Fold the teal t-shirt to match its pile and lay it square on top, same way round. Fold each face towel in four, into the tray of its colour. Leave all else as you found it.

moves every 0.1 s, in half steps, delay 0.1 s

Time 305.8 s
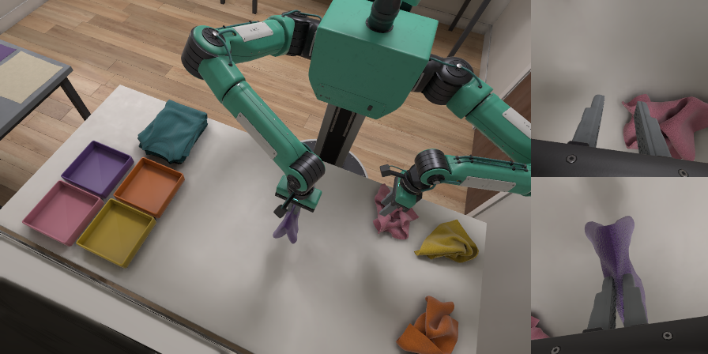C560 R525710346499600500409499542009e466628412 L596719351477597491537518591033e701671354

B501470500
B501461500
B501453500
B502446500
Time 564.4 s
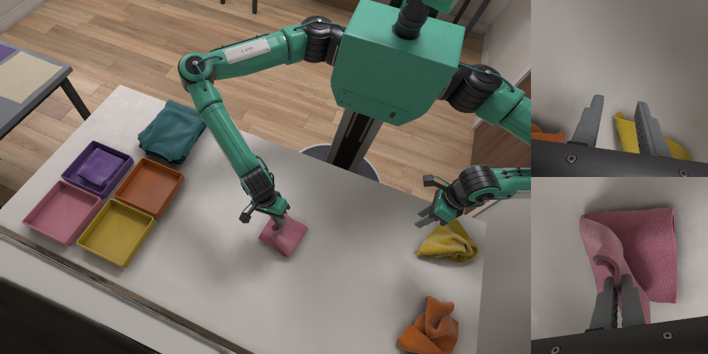C560 R520745348542587475425549545006e453668437 L623718342476597495552517584034e729666353

R489520507494504492500
R494516507495502494500
R494514505495500494500
R494514505495500494500
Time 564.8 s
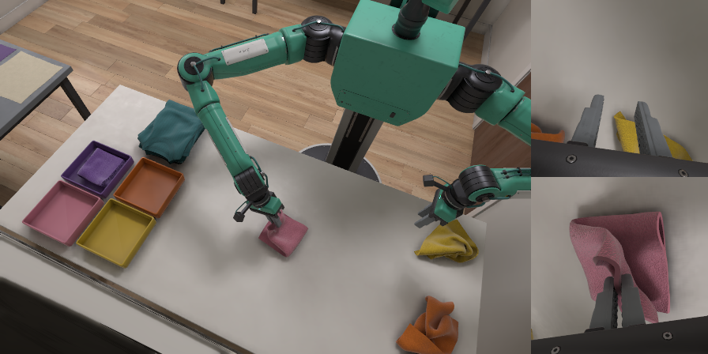C560 R519749349545585473427553544006e451672441 L623718342476597495552517584034e729666353

R494514505497500495500
R494514505498500493500
R494516505496500493500
R496512505
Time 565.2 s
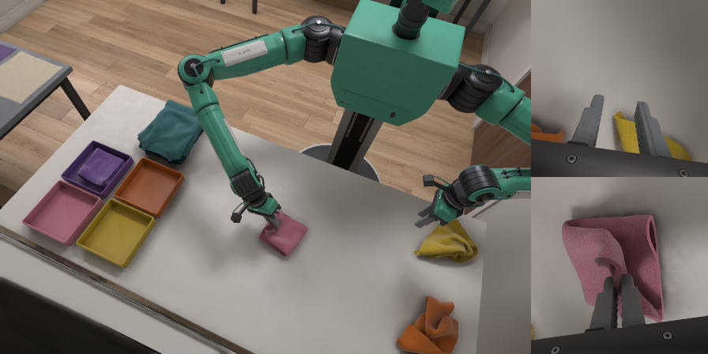C560 R517752349549582471430557543006e451675444 L623718342476597495552517584034e729666353

hold
hold
hold
hold
R499498502500500500514
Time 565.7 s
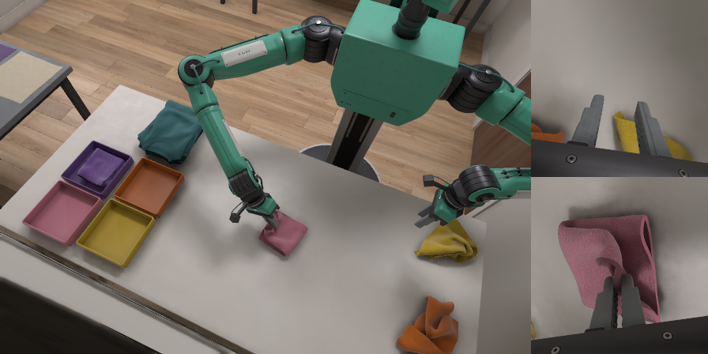C560 R517753350549582470430557542006e451676444 L623718342476597495552517584034e729666353

R499500502
R499500504
R496498505
R491496508
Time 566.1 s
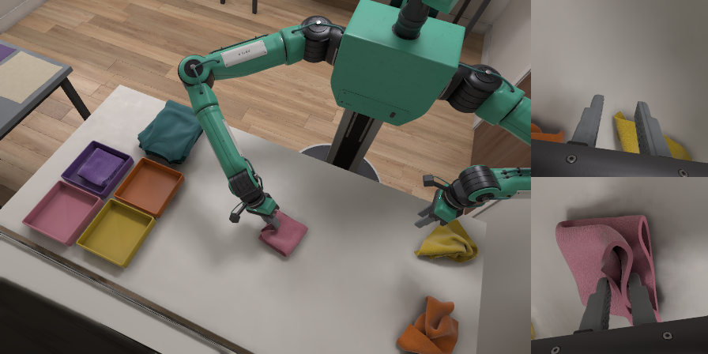C560 R517753350549582470430557543020e451676445 L623718342476597495552517584034e729666353

R486496511
R484496512
R485496510
R486496511
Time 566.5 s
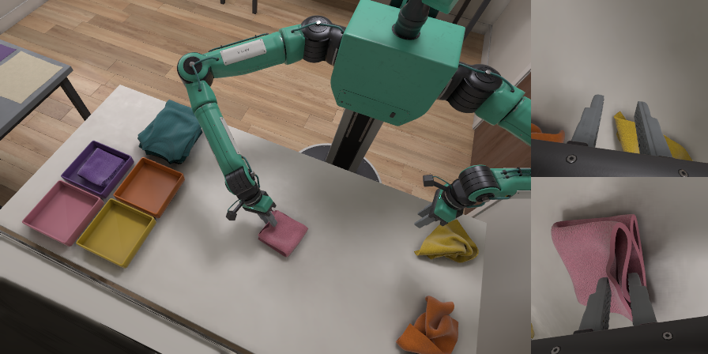C560 R514753352549582470430557542020e450675448 L623718342476597495552517584034e729666353

R486496512
R481490513501500502500e495486511
R479486515503500505500
R477482514505500506500
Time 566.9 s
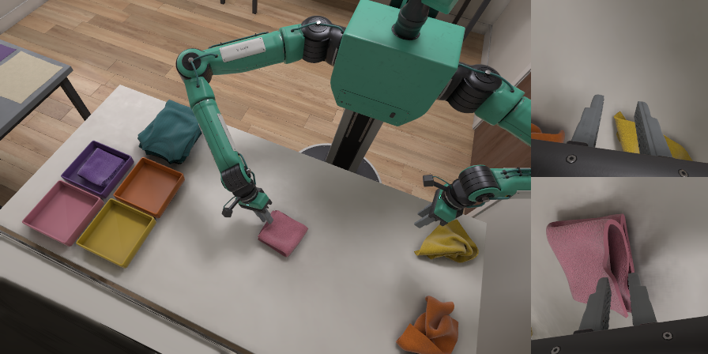C560 R510751354548583471429556543020e449673451 L623719342476597495552517584034e729666353

R481482515504502507507
R492478514507510511500
R506474516512520514512
R512470516514526515500
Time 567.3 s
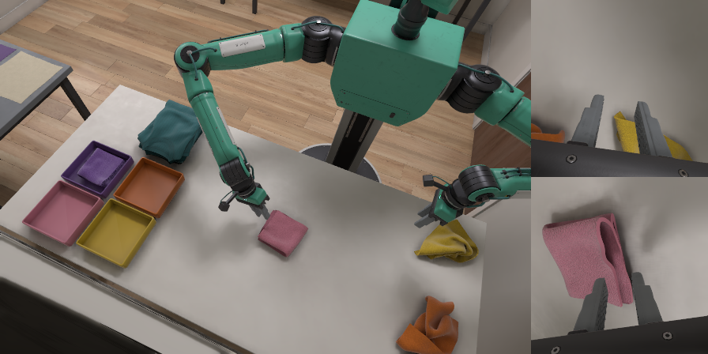C560 R508746357538589473429546554033e448668452 L623718342476597495552517584034e729666353

R511468518516528517506
R511468518516526517500
R511468518514526517507
R511470518514528517500
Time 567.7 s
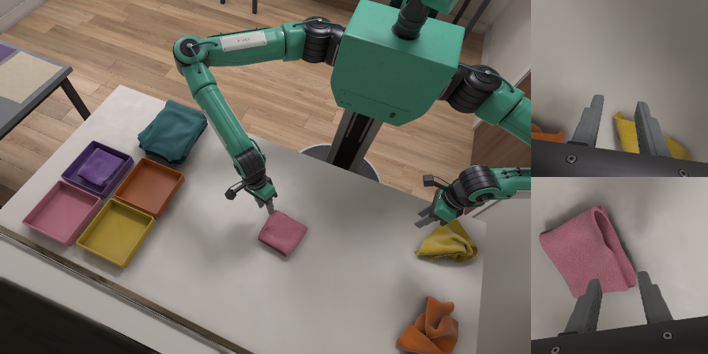C560 R510741360524594476436533569046e449661448 L623718342476597495552517584034e729666353

R509472517512526514500
R507480511508516509500
hold
hold
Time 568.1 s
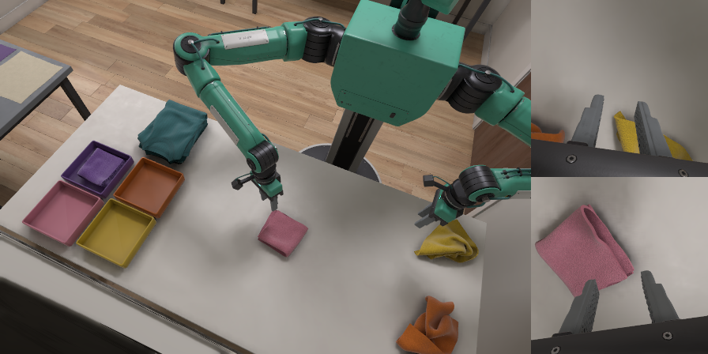C560 R512737363514597480443525579046e450658445 L623718342476597495552517584034e729666353

R499498502500500500500
hold
R501500502500502500500
R510512501502512501500e505500485
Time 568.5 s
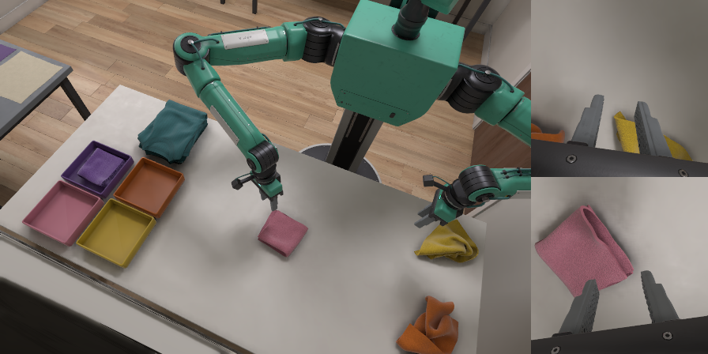C560 R511737363514597480444524579046e450658445 L623718342476597495552517584034e729666353

R521524500502526501500e512500468
R525530499501532502500e513510464
R525530501501534502500e512514466
R525530501504534501500
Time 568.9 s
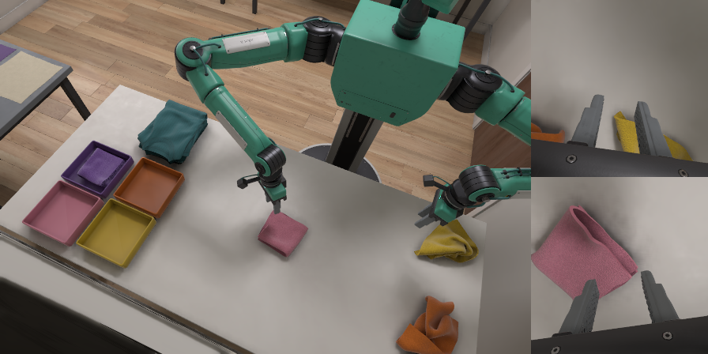C560 R516743362509597479461522589046e452659439 L623719342476597495552517584034e729666353

R521528500502532501500
R513526500502520501500
R506522502
R501518502
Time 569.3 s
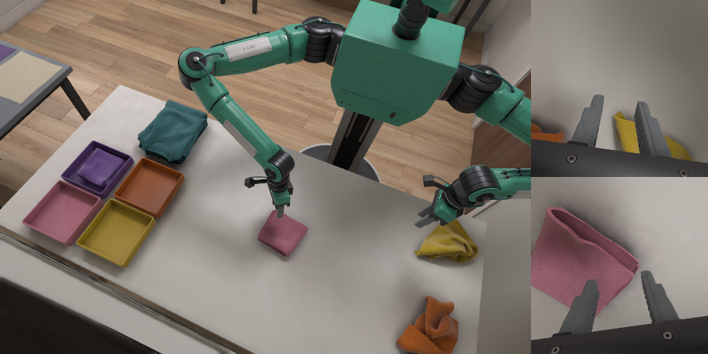C560 R519749362505598480475520595046e454662434 L623718342476597495552517584034e729666353

R499518504
R499518502
R499516502
R499510502
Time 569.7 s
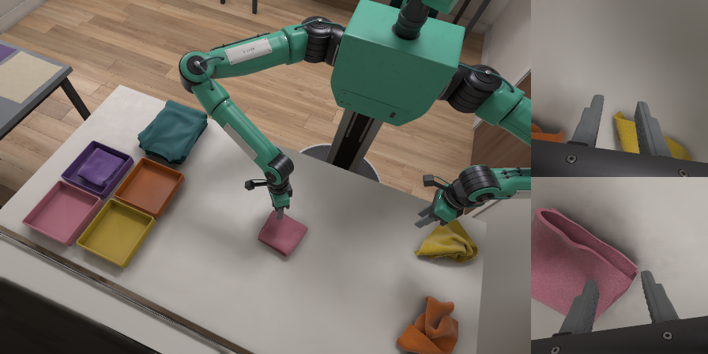C560 R519753362506598480475521595046e454664433 L623718342476597495552517584034e729666353

hold
hold
hold
R499504502
R499510502
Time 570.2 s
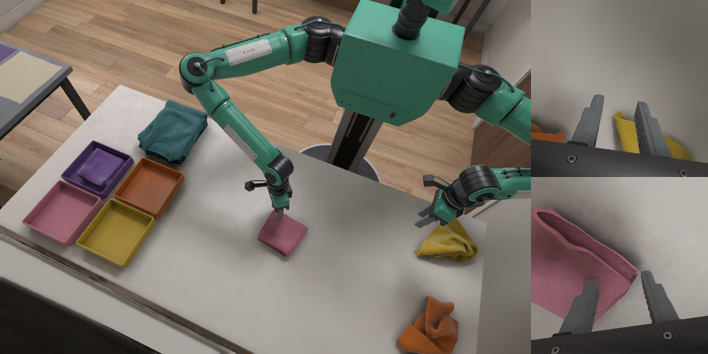C560 R519754362505598480475521595046e454665433 L623718342476597495552517584034e729666353

R501512502
R501512502
R499512502
R499514502
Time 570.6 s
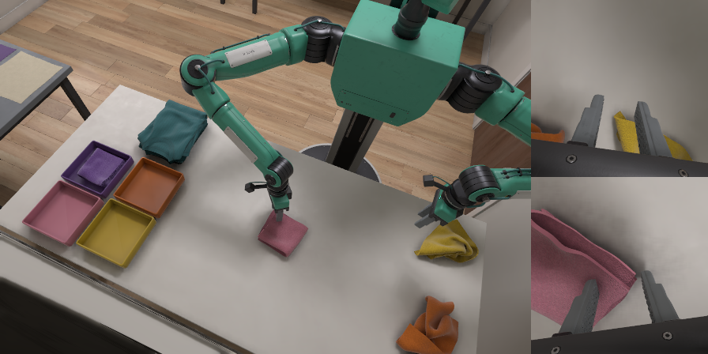C560 R519757362505598480475520595046e455666433 L623718342476597495552517584034e729666353

R500512500
R502512501
R501508502
hold
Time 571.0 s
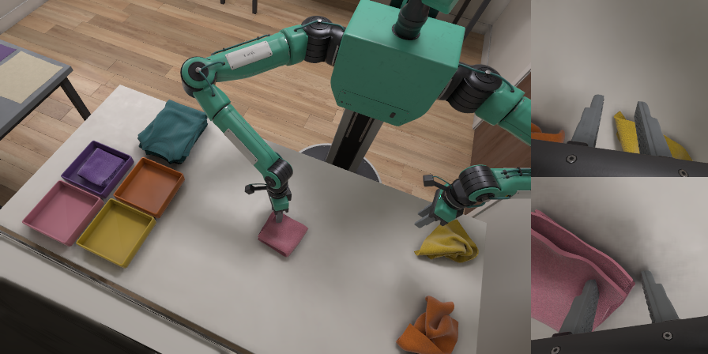C560 R519759362505598480475521595046e455668433 L623718342476597495552517584034e729666353

hold
R500504500496500499500
R501504496490500497495
R502502494488500497500e499500504
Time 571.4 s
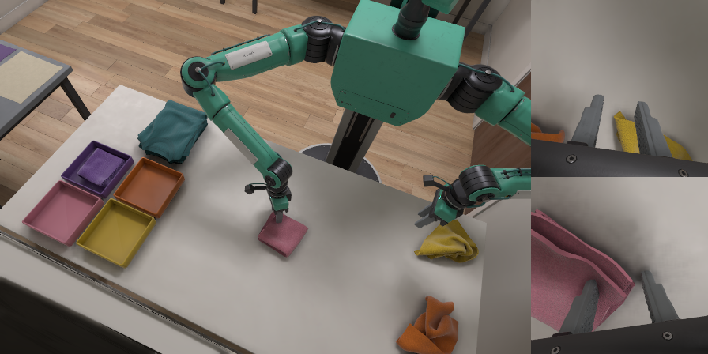C560 R519758362506597477475524594047e454668434 L623718342476597495552517584034e729666353

R503504490488500497500
R503504490488500498495
R502504492486500498500
R502504492487500496495
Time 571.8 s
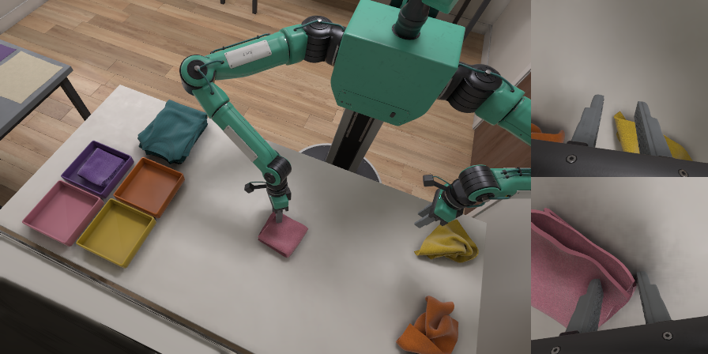C560 R519758360508595469476532591037e453668436 L623718342476597495552517584034e729666353

R503504488488500497500
R503502490492500498495
R503502488
R502502494498500499495
